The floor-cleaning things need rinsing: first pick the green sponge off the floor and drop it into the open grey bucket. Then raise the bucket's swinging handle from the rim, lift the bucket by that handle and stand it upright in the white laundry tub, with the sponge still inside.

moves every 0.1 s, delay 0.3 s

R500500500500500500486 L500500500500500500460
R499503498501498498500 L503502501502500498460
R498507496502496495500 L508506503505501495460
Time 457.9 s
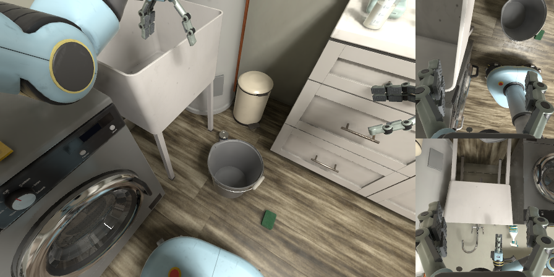C554 R600582330434563541453508412104e595528242 L478560373500600499593500462104e452529303 E521555

R496513493503493492500 L515510504508502492460
R495518491505491488500 L523511504510503488469
R493522489506489486500 L533509499509505485500
R493523488506488486500 L542505491505507483500
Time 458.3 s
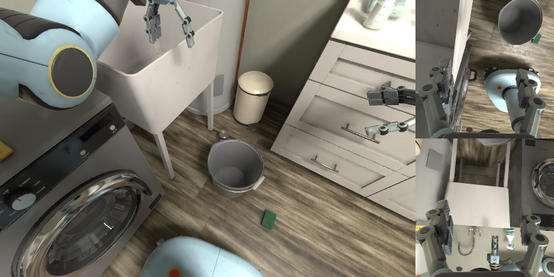C554 R599586328437567539460515409090e594529241 L482563374508599507592495460064e451531300 E521555

R494523489506488486500 L547500483501509483500
R495524489505488486500 L549497478499510483500
R494523489506488486500 L548495477500509483500
R494522489506488486500 L546495479502508482500
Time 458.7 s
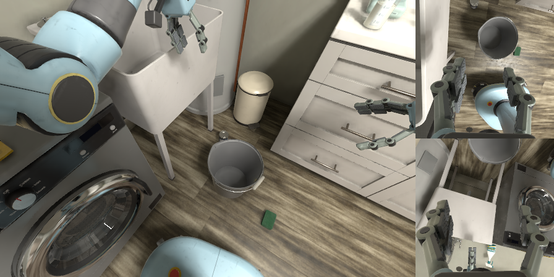C554 R597596323445576535480529406090e589534237 L499565370532594510584477451054e453535294 E521555

R494523488506488486500 L541496482503507482500
R494522489505488486500 L535496485502506484500
R494522489505488486500 L527497488501504488500
R495522489505488485500 L520497491501503492500
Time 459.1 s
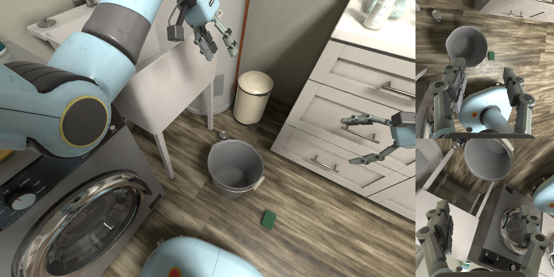C554 R594605319455583533503538408090e584539233 L517564362554584508571460442054e457539288 E521555

R494522489506488486500 L512498493500503495500
R493521489506488486500
R494521489506488486500
R493521489505488485500
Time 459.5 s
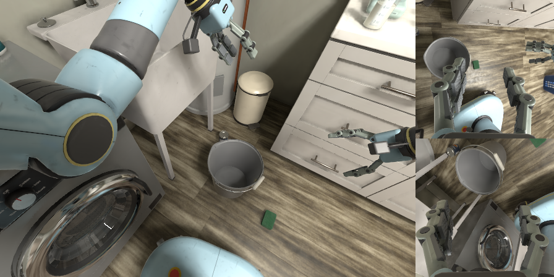C554 R592614315467589533527542413090e577543228 L524563358563578505563453438054e459540284 E521555

R494521488505488485500 L500500500
R493521488505488486500
R494520488505488486500
R494519489505488486500
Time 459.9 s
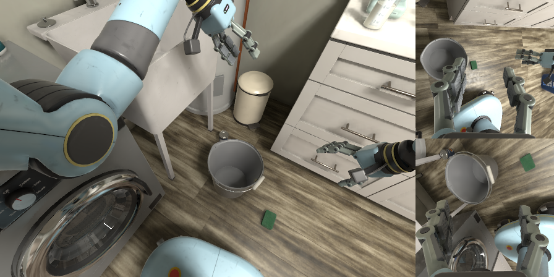C554 R590622311479591534547540422090e570547222 L524563358563578505563453438054e459540284 E521555

R493519489505488486500
R493519488505488485500
R493518487505488485500
R493518488505488485500
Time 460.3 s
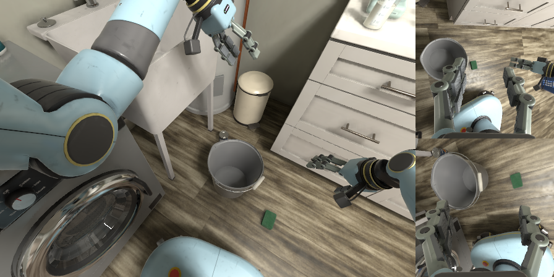C554 R587630306491592538567534434090e563549216 L524563358563578505563453438054e459540285 E521555

R494518488505488486500
R493517488505488486500
R494515488504489487500
R494513490503491489500
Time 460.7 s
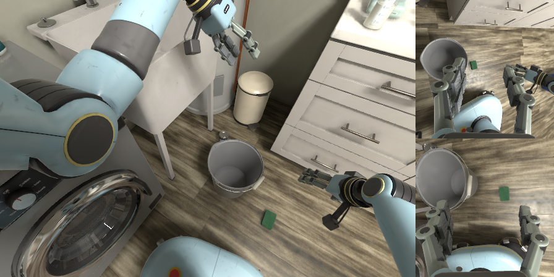C554 R584638301503590544584522450090e557550210 L524563358563578505563453438054e459540285 E521555

R495510492503493491500
R497506495502495494500
R498503496501497496500
hold
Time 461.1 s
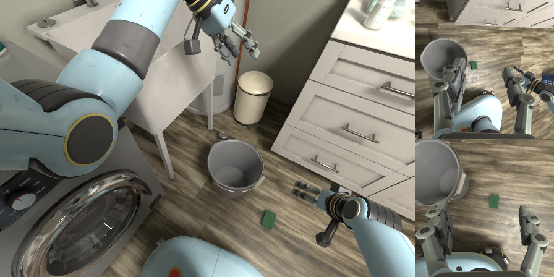C554 R582644297511586549592510463090e552551207 L524563358563578505563453438054e459540285 E521555

hold
hold
hold
R500501500 L500501500
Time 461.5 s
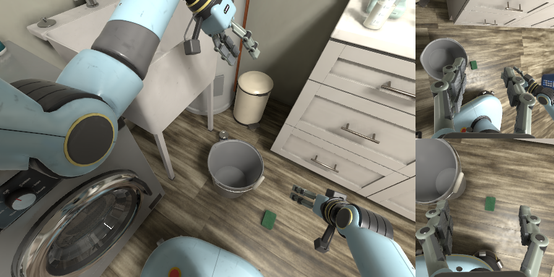C554 R581645296513585550593507465090e551551206 L524563358563578505563453438054e459540285 E521555

R500504500e501503500 L500503500e500504499
R500507500e500508500 L500507500e501508499
R500511499e500512499 L500511499e501513499
R500514499e500515499 L500514499e501516500
R500517499e500518499 L499517500e500519500
R500520500e500521500 L500521500e500522500
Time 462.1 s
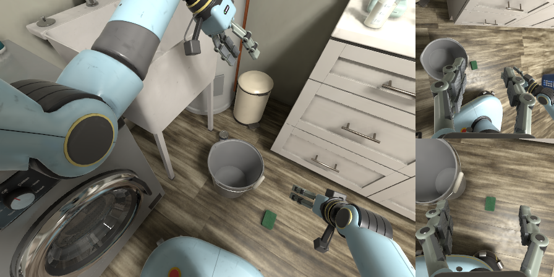C554 R581645296513585550593507465090e551551206 L524563358563578505563453438054e459541284 E521555

R500524500e501522501 L500524500e501524500
R500527499e501523503 L500527499e501525499
R500527499e501522503 L500527500e500524499
R500523500e501522501 L500524500e500523500
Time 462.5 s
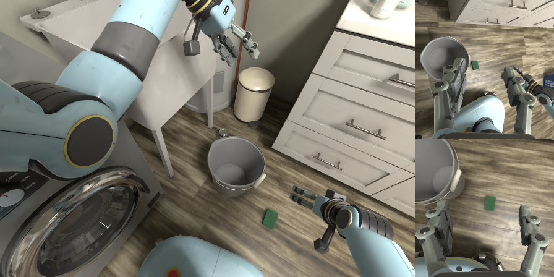C554 R581645296513585550593507465090e551552206 L524563358563578505563453438054e459542284 E521555

R500520500e500522500 L500521500e501523500
R499520500e500522499 L500520499e501523500
R499521499e500522500 L500521499e501523500
R500520500e500522500 L500520500e501523501
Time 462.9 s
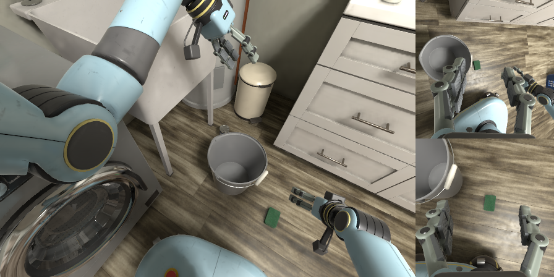C554 R581646295513585550593507465090e552551206 L524565357563578505563453438054e459542283 E521555

R500521500e500522500 L499521500e501523501
R500521500e500522500 L499521500e501523501
R500522499e500522500 L500522499e501524500
R500521499e500522499 L500521500e502524501
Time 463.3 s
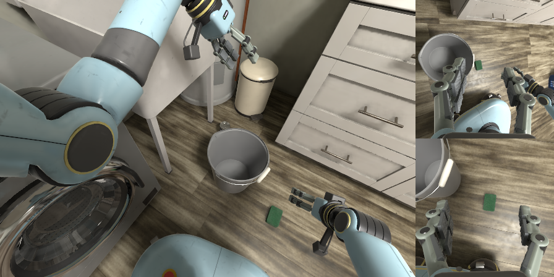C554 R581646295513586550593507465090e551550205 L524564357563578505563453438054e459541283 E521555

R500521499e500522499 L500521500e502524501
R500521500499500501500e500522500 L500522500e501524501
R499522500e500522500 L500522499e501524501
R500521500500500500500e500522499 L500522499499500501500e502524501
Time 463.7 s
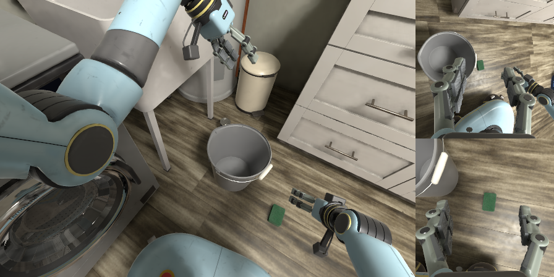C554 R581646294513585550593507465090e551551205 L524564356563578505563453438054e459543283 E521555

R500522499e499522499 L500522500e501524501
R500522499e500522500 L500522500500500500500e501524501
R500522499e500522500 L500521500e500524500
R500520500e500521500 L500520500e501524500
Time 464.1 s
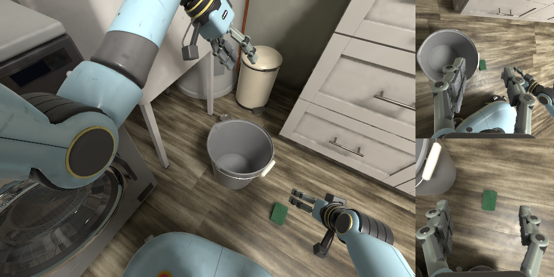C554 R580646293512586550593507465090e551550204 L523564356562578505564453439054e459543283 E521555

R500520500e500521500 L500520500e501524501
R500521500e500522501 L500522499e501524500
R499521500e500522500 L500522499e501524500
R499520500e499522500 L500521499e501524501
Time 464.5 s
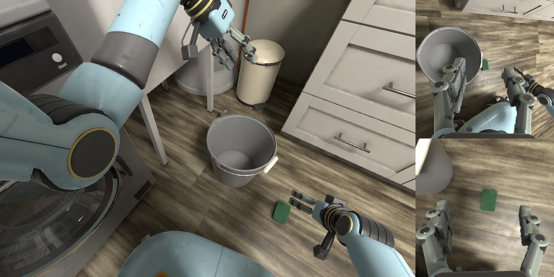C554 R580645292512586550593507465090e551551203 L523564355562578505564453439054e459544282 E521555

R500521500e500522500 L500520500e501524501
R500522500e500522501 L500521500e501524501
R500522500e500522501 L500522500e501524501
R500521500e500521500 L500521500e501524501
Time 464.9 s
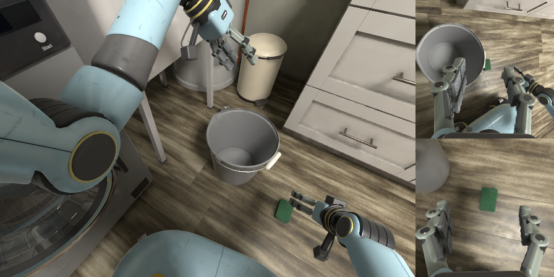C554 R580645292512586550593507465090e550550203 L523564354562578505564453439054e459545282 E521555

R500521500e500521500 L500521500e501524501
R500521500e500521500 L500521500e501524501
R500520500e500521499 L500520500e502524501
R500520500e500521500 L501521500e502524501
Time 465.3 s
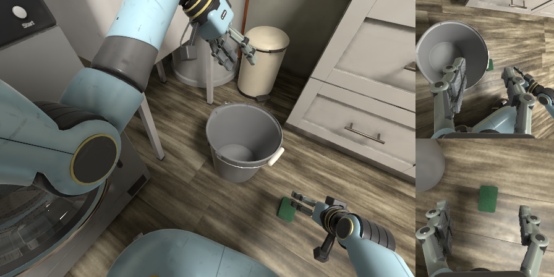C554 R579645291512586550593507465090e550550202 L522563354562578505564453439054e459546281 E521555

R500521500e500521501 L501521500e501524500
R500520501e500521501 L500520500e501524500
R500520501e500521500 L500519500e501524501
R500519501e500521500 L500518500e501524501
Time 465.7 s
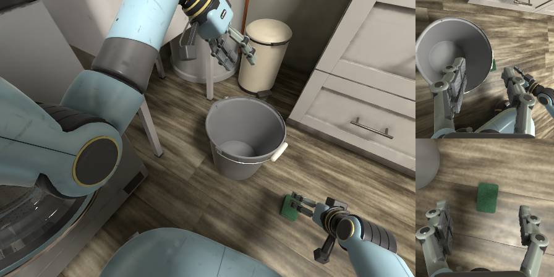C554 R579645290512586550593507465090e550548202 L522563353562578505564453439054e459546281 E521555

R500517501e499520498 L500516500e502524502
R501512501e499518497 L500513500e502522502
R501509501e499513498 L500509500e502516501
R501505501501500500500e500507500 L500504500501500500500e501509500
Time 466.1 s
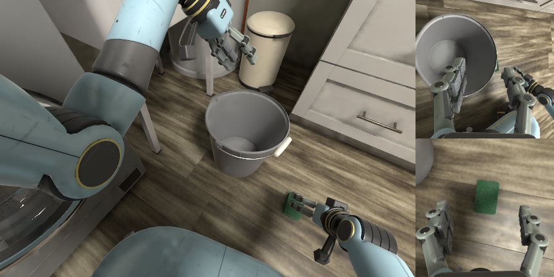C554 R579644290512586550593507465090e549549201 L522562352562578505564453439054e459548281 E521555

R500502502 L500501500
hold
hold
hold
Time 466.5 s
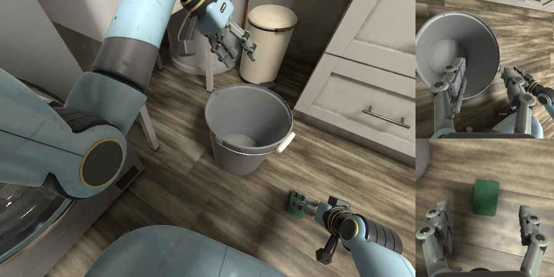C554 R579642291512585550593507465090e549548200 L522560352562578506564454438054e460547281 E521555

L500501500
R500501500
R500509501500501500500
R500518503500502500500
R500526505500503500500
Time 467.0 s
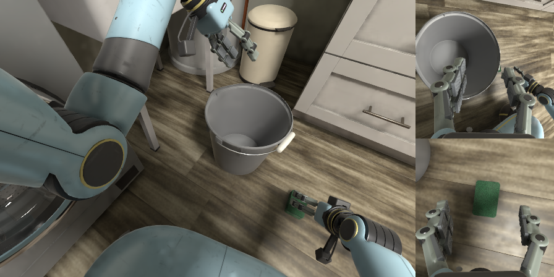C554 R579642291512585550593507465090e549548201 L522560352562578506564454438054e460547281 E521555

R500529506499504500500
R500528506499504500500
R500525506
R501523505500501500500
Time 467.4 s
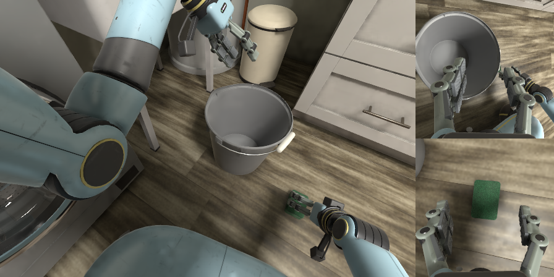C554 R579650292514585550592508462090e551549209 L522560352562578506564454438054e460547281 E521555

R502521506
R502518505
R502513504
R501507501
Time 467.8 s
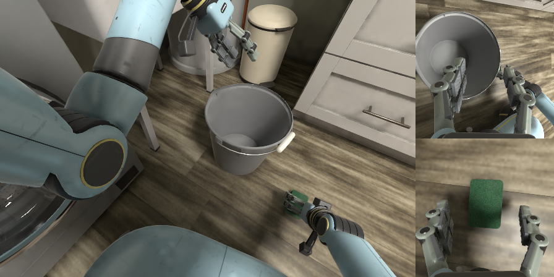C554 R579661295515586549591507459090e556550220 L522560352562578506564454438054e460547281 E521555

hold
hold
hold
R500502502500500500460
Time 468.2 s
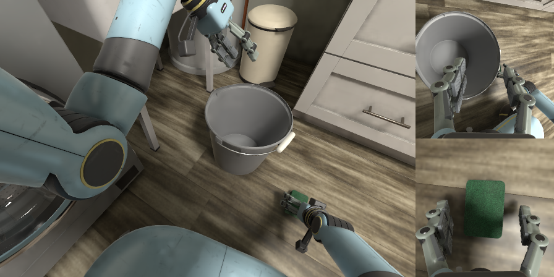C554 R580665296515586549591507459090e558550227 L522560352562578506564454438054e460547281 E521555

R501504503500500500460
R501504503500500500460
R501504501500500500460
R500502501500500500470
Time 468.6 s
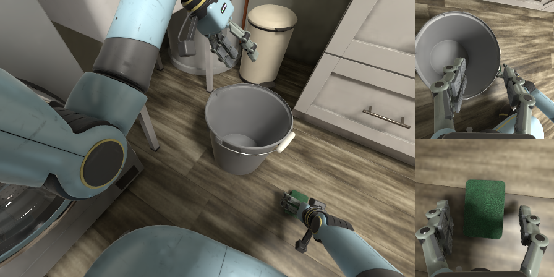C554 R580666297515586549591507459083e559549229 L522560352562578505564454438054e460547281 E521555

R500500500
R500496500
R500491499500500500496
R499483499
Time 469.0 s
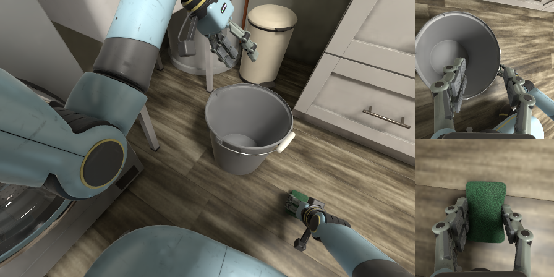C554 R580667298515586549591507459044e560549231 L522560352562578506564454438054e460547281 E521555

R498475500499501500500
R498464504498501501500
R497456509497501504500
R496451516496502506496
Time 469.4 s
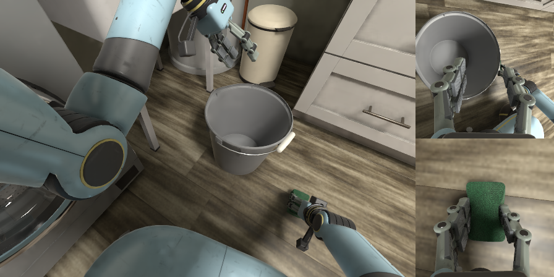C554 R580661297515586549591507459042e556550221 L522560352562578505564454438054e460547281 E521555

R494450521495502508509
R493450523494502509500
R492450522494502510500
R492449522495501510500
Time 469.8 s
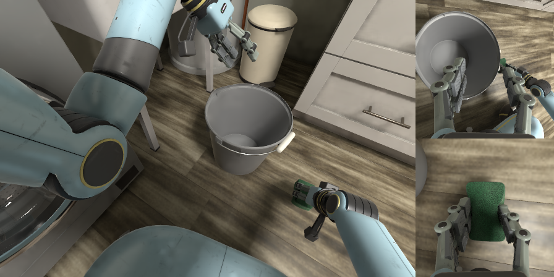C554 R578639304508590542589513456040e550550214 L522560352562578505564454438054e460547281 E521555

R491449522495501510500
R490449523496500510500
R489450524496500511500
R487452526497500512500
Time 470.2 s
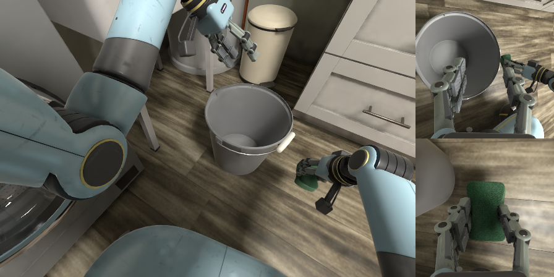C554 R575619312496593535586521453042e549550218 L522560352562578505564454438054e460547281 E521555

R484454529497500513500
R478459532497499515500
R472466536498499516500
R466478538498499517500
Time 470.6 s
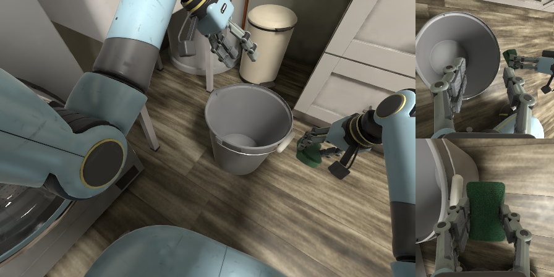C554 R569600323481593532581533452042e551549229 L522560352562578505564454438054e460547281 E521555

R461490539499499518500
R459502538499499519500
R460512535499500519500
R461521531499502518500
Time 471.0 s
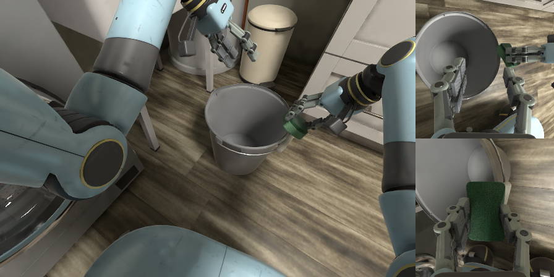C554 R557592337461588529573548452042e552546245 L522560352562578506564454438054e460547281 E521555

R464527526499503516500
R474531518499503512500
R485531510499503507500
R495526503
